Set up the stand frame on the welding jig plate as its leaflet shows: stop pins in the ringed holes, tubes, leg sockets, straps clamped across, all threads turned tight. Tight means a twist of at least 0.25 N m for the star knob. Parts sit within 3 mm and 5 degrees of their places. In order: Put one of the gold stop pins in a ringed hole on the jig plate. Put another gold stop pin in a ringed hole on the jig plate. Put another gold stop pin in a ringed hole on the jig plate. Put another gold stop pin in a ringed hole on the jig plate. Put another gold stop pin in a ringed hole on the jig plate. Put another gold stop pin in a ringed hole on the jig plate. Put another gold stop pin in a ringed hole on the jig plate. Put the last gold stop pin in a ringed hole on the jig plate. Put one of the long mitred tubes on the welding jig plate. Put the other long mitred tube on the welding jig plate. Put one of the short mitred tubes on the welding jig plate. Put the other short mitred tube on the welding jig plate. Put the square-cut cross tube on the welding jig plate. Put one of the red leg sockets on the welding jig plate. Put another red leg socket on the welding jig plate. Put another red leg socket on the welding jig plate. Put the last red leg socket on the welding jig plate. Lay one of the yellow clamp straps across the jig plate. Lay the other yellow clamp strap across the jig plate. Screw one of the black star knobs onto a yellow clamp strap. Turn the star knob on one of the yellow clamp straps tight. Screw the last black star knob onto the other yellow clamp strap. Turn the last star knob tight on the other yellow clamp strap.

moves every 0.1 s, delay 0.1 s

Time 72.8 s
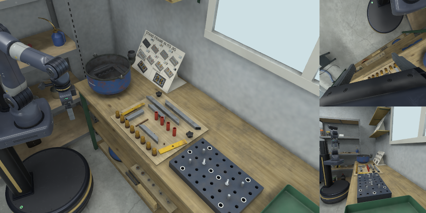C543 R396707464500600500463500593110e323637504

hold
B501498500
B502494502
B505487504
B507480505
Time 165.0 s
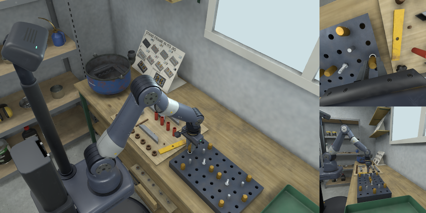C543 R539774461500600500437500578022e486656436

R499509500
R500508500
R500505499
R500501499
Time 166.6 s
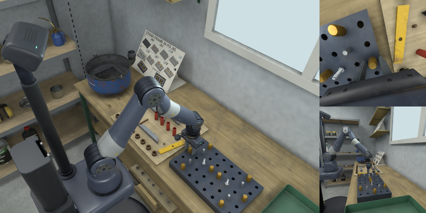C543 R539779461500600500437500578037e488657437

R500476500
R499476503
R498482509500498500500
R497488523500493500500
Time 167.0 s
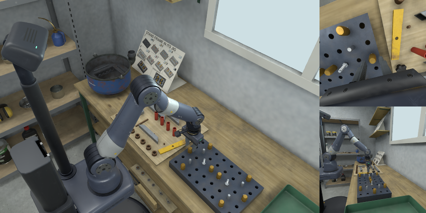C543 R539770462500600500437500577037e483654436

R496495537500486500500
R495499544500477500500
R495499546500470500500
R495500544500468500500
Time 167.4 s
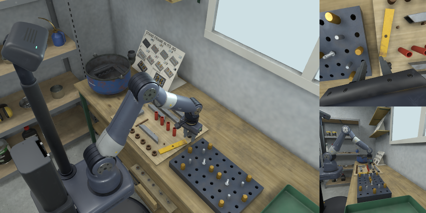C543 R537768479500600500418500557037e482657444

R495500544500467500500
R495500544501468500500
R495499544501468500500
R494500544500467500500
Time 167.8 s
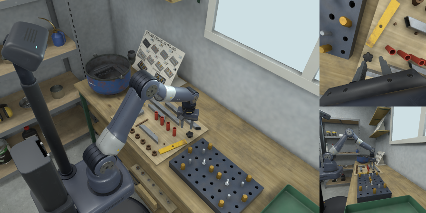C543 R535768499500600500401500511037e482662455

R495501545500467500500
R495502544501468500500
R495503544501468500500
R495506545501472500500
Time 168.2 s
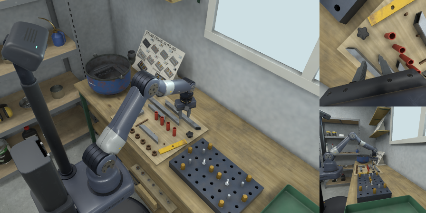C543 R533769519500600500408500462037e483671466

R495509544500477500500
R496513533500486500500
R497515519501495500500
R499509508
